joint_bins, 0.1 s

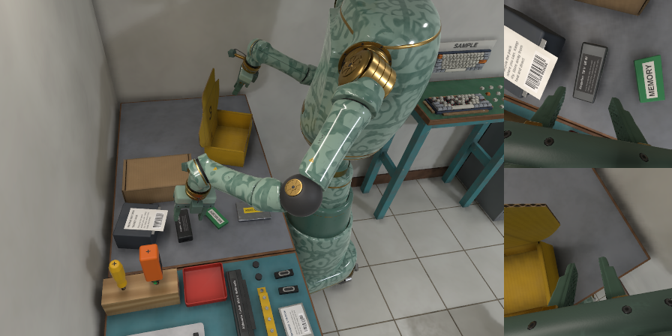R joints 0 3 -5 118 32 -112 40, 408 -247 134, 40 -10 -91, 0 -99 11, 32. L joints 36 57 -58 92 71 -73 -13, 451 374 89, 24 3 -97, -90 -36 -24, 63. Torso joints 460. Base. Camera 229 1007 990, 5 -69 -72, -99 -13 6

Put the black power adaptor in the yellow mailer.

128 128 128 128 128 128 128 75 128 128 128 127 128 129 127 147 128 128 128 128
